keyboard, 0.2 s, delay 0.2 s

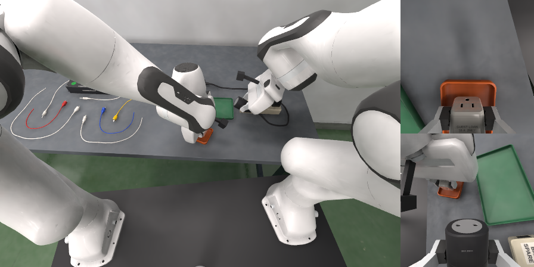R 167 527 487, -64 76 -10, 19 28 94, 45. L 12 608 425, 18 98 -9, -43 0 -90, 38. Camera 652, 0 83 55, 100 0 0

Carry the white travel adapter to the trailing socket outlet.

R> d1 r7 w3 k1 e1 j1 x10 L> d3 r24 w7 k4 q5 l6 x10
